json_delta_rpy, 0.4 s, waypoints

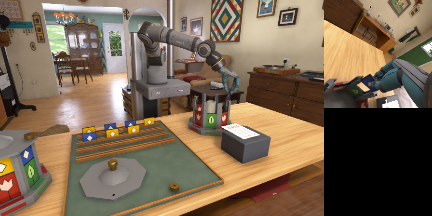R 564 149 178, 1 3 -100, 61 79 3, 1, tips 12 31 104, 17 44 106, 3 45 105. Base. Camera 1210 -458 381, -87 37 -32, 40 92 -2

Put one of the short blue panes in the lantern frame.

{"arm": {"position": {"x": -0.3, "y": 0.1, "z": -5.9}, "grip": 0.00, "thumb": {"thumb_x": 2.4, "thumb_y": 11.6, "thumb_z": -4.1}, "index": {"index_x": -0.5, "index_y": -8.6, "index_z": -2.8}, "middle": {"middle_x": 0.2, "middle_y": -2.7, "middle_z": -1.3}}, "base": {"forward": 0.0, "left": -0.1, "turn_left": 0.0}}
